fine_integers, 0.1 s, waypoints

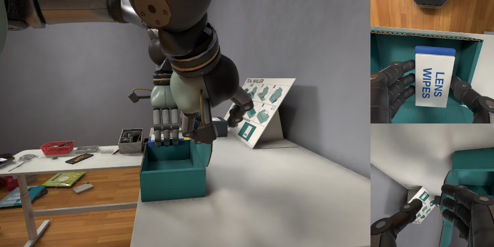R 638 -166 190, 38 62 -68, -93 26 -28, 30, tips 0 -25 145, 23 23 147, 0 23 147, -23 23 147. L 550 51 106, 0 0 -100, 0 100 0, 50, tips 0 35 145, 23 -33 147, 0 -33 147, -23 -33 147. Base. Camera 538 -509 269, 12 97 -22, 99 -12 -1
63809,-16647,18979,-15239,17845,3168,3024,0,-2484,14518,2303,2294,14662,0,2310,14659,-2303,2295,14670,55032,5135,10636,47,31369,11,4979,0,3473,14470,2303,-3274,14678,0,-3276,14670,-2303,-3258,14652,0,0,0

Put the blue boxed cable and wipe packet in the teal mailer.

63829,-16610,18956,-15240,17851,3163,2985,0,-2492,14510,2303,2306,14656,0,2320,14654,-2303,2305,14665,55313,3360,10625,-11,31330,80,3578,0,1833,14116,2303,-2286,14526,0,-2381,14534,-2303,-2444,14545,-30,-53,-2
